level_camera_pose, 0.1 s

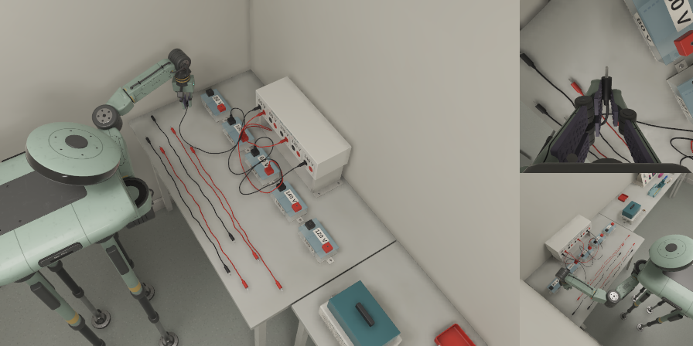R -317 1521 1423, -1 100 1, 100 1 -8, 10. Base. Camera 1669, 0 82 57, 100 0 0
R421880606499600501600501492010 B500500500

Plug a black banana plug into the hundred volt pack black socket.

R430877597500600500598500481000
